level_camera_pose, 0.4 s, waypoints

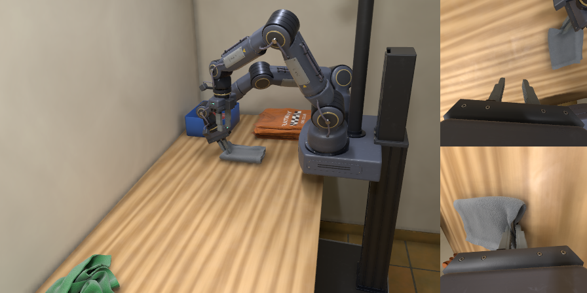R -7 788 1668, 42 90 -13, -86 44 25, 9. L -14 557 1409, 0 100 0, 64 0 77, 37. Base. Camera 809, -2 41 91, 100 5 0
R498697667542590487414544525009 L496639602500600500564500577037 B500500500

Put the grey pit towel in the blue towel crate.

R499696667540591488413542526004
